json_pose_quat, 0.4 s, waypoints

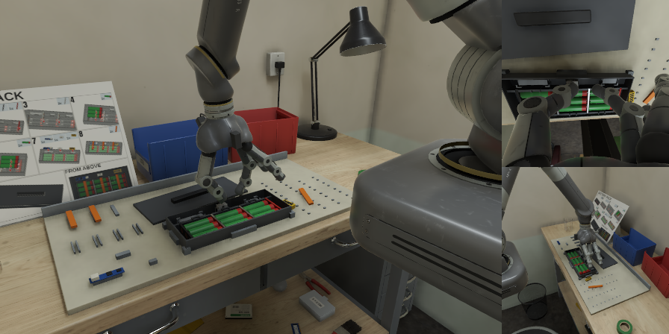R 518 76 70, -2 -12 -99, -13 -98 12, 23, tips 0 -24 176, 30 116 164, 0 22 178, -30 115 164. Base. Camera -79 515 436, 71 -59 -39, -64 -77 1
{"arm": {"position": [0.518, 0.076, 0.070], "rotation": [0.059, 0.996, -0.064, -0.005], "gripper": 0.023, "thumb": [0.000, -0.024, 0.176], "index": [0.030, 0.116, 0.164], "middle": [0.000, 0.022, 0.178], "ring": [-0.030, 0.115, 0.164]}, "base": [0.000, 0.000, 0.000]}

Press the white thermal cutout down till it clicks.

{"arm": {"position": [0.518, 0.073, 0.058], "rotation": [0.061, 0.996, -0.064, -0.006], "thumb": [0.000, -0.025, 0.176], "index": [0.030, 0.124, 0.157], "middle": [0.000, 0.023, 0.178], "ring": [-0.030, 0.124, 0.158]}}
